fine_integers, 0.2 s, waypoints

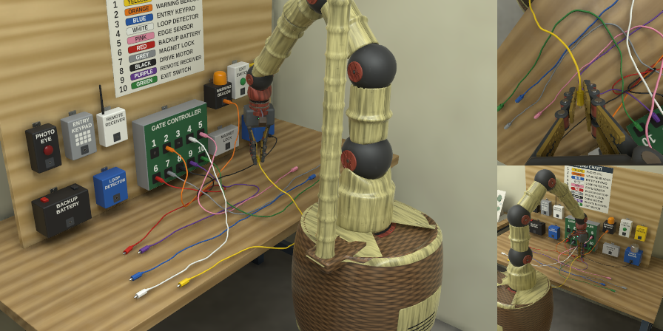R 524 -45 899, 7 -4 -100, 48 88 0, 12. Base. Camera -887 1087 1733, 71 -55 -43, -61 -79 0
52421,-4525,89893,7556,29729,-342,1216,0,0,0

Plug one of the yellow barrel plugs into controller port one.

54273,302,90827,5342,30230,-89,32,4,-15,0
